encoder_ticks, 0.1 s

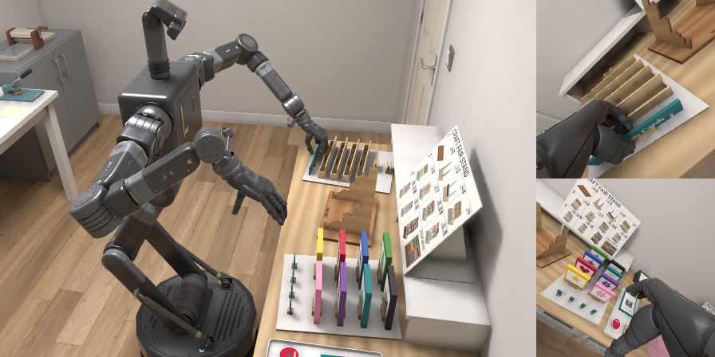R joints -15 85 43 117 83 -83 24, 375 -429 362, 0 0 -100, 100 1 0, 96, tips 15 -12 123, 21 106 124, 4 106 125, -13 107 122, -28 104 102. L joints 88 70 -124 99 45 -25 54, 459 384 46, 0 0 -100, -99 13 0, 16, tips 15 -31 124, 24 -62 125, 6 -62 125, -10 -40 66, -21 -39 60. Torso joints 375. Base. Camera 563 -1367 1128, -14 81 -57, 99 16 -1
1876,3020,2535,3385,2996,1107,2324,96,15,-12,123,21,106,124,4,106,125,-13,107,122,-28,104,102,3046,2841,638,3174,2566,1769,2665,16,15,-31,124,24,-62,125,6,-62,125,-10,-40,66,-21,-39,60,375,0,0,2048

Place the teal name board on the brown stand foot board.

1876,3020,2535,3385,2996,1107,2324,96,15,-12,123,21,106,124,4,106,125,-13,107,122,-28,104,102,3036,2840,643,3172,2552,1771,2676,16,15,-31,124,24,-63,125,6,-62,125,-10,-40,67,-21,-39,60,375,0,0,2048
